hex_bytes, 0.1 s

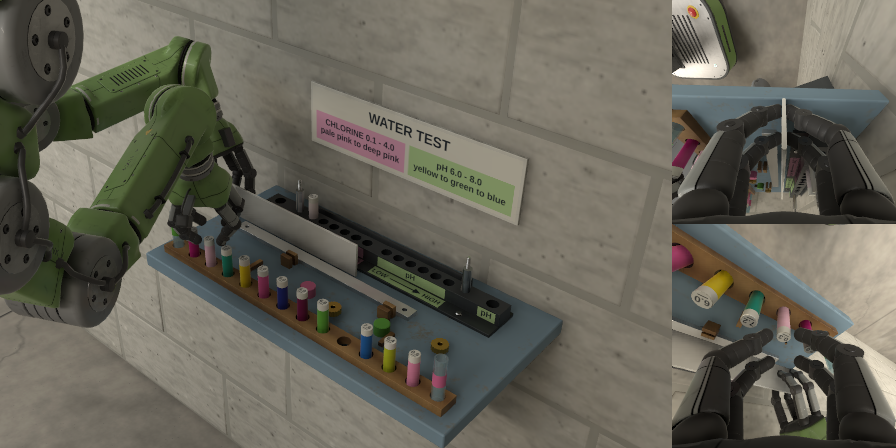R -192 701 1076, 4 94 35, -99 0 12, 22, tips 19 -19 146, 18 19 147, -18 19 146, -18 -19 147. L -174 745 1232, 28 93 -25, 66 0 75, 0, tips 18 6 146, 18 -8 146, -18 -7 146, -18 7 146. Base. Camera 770, 0 54 84, 100 -1 0

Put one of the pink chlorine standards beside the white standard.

800800800800800800D6280081A8008007E88018007E77FF80081E7FF800800800800800800FFF800800800800800800800800800800800800800800800
